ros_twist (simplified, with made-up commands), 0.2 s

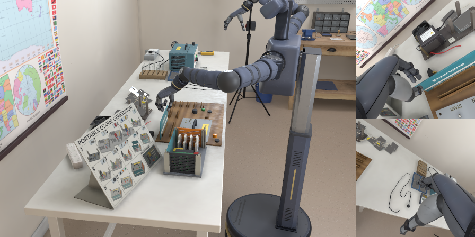R 362 -411 441, 0 0 -100, 100 0 0, 96, tips 15 -12 123, 21 106 124, 4 106 125, -13 107 122, -28 104 102. L 562 341 166, 1 1 -100, -98 -19 -1, 12, tips 15 -33 124, 23 -60 126, 6 -61 125, -10 -40 66, -22 -40 59. Base. Camera -45 1950 909, 29 -86 -42, -95 -32 0

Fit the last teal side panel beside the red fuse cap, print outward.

right_twist: {linear: {x: 0.000, y: 0.000, z: 0.000}, angular: {x: 0.00, y: 0.00, z: 0.00}}
right_gripper: {position: 0.096}
right_thumb: {thumb_x: 0.000, thumb_y: 0.000, thumb_z: 0.000}
right_index: {index_x: 0.000, index_y: 0.000, index_z: 0.000}
right_middle: {middle_x: 0.000, middle_y: 0.000, middle_z: 0.000}
right_ring: {ring_x: 0.000, ring_y: 0.000, ring_z: 0.000}
right_little: {little_x: 0.000, little_y: 0.000, little_z: 0.000}
left_twist: {linear: {x: 0.092, y: -0.185, z: -0.016}, angular: {x: -0.01, y: 0.05, z: -0.03}}
left_gripper: {position: 0.013}
left_thumb: {thumb_x: 0.000, thumb_y: 0.000, thumb_z: 0.000}
left_index: {index_x: 0.000, index_y: 0.000, index_z: 0.000}
left_middle: {middle_x: 0.000, middle_y: 0.000, middle_z: 0.000}
left_ring: {ring_x: 0.000, ring_y: 0.000, ring_z: 0.000}
left_little: {little_x: 0.000, little_y: 0.000, little_z: 0.000}
cmd_vel: {linear: {x: 0.000, y: 0.000}, angular: {z: 0.00}}
